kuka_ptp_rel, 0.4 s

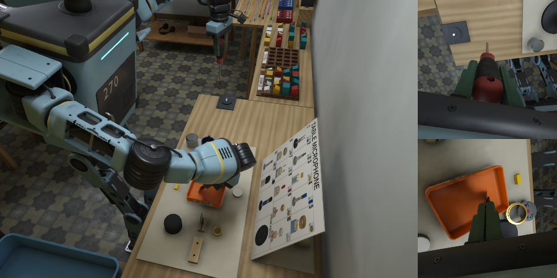R joints 85 16 -106 62 -71 88 -46, 424 -129 75, -54 0 -84, -84 3 54, 0. L joints 123 65 -99 122 -77 94 37, 370 301 364, 1 0 -100, -34 -94 -1, 31. Torso joints 501. Base. Camera 582 -687 889, -18 68 -71, 97 24 -2

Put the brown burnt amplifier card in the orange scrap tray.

R: PTP_REL {A1 -0.59, A2 -0.39, A3 -0.07, A4 -1.00, A5 -0.18, A6 -0.25, A7 -0.55}
R: GRIP(18.4)
L: GRIP(0.0)
